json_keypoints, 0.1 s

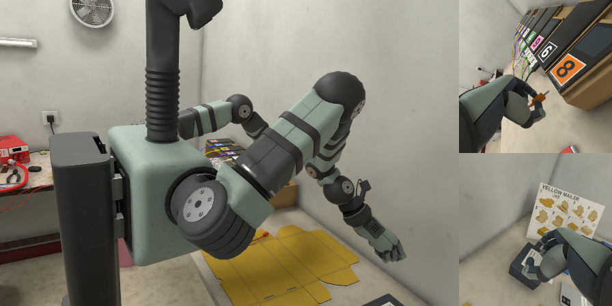R 525 -263 202, 49 -1 -87, 0 -100 1, 11, tips 14 23 91, 15 56 92, 5 36 62, -8 34 55. L 561 318 105, -1 1 -100, 5 -100 -1, 0, tips 14 -30 90, 16 -44 92, 5 -38 53, -8 -37 47. Base. Camera -139 -573 647, 50 80 -33, 86 -51 8
{"right": {"points": [466.2, -262.0, 306.4, 525.3, -247.3, 201.8, 525.3, -278.3, 202.0], "thumb": [14.4, 22.5, 90.9], "index": [14.6, 56.1, 91.7], "middle": [5.5, 36.3, 62.3], "ring": [-8.3, 34.0, 55.4]}, "left": {"points": [562.1, 316.6, 224.6, 562.0, 307.8, 104.5, 560.9, 327.8, 104.7], "thumb": [13.6, -30.2, 89.8], "index": [15.8, -44.5, 92.1], "middle": [5.0, -37.9, 52.5], "ring": [-8.2, -36.6, 46.9]}, "base": [0.0, 0.0, 0.000]}

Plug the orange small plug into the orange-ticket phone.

{"right": {"points": [466.5, -262.1, 306.2, 525.5, -247.1, 201.6, 525.5, -278.5, 201.8], "thumb": [14.4, 22.7, 90.8], "index": [14.7, 56.1, 91.6], "middle": [5.5, 36.3, 61.9], "ring": [-8.2, 34.0, 54.8]}, "left": {"points": [564.1, 319.5, 224.8, 566.4, 310.0, 104.7, 565.4, 330.0, 104.8], "thumb": [17.4, -50.6, 78.5], "index": [21.7, -22.5, 70.2]}, "base": [0.0, 0.1, 0.000]}
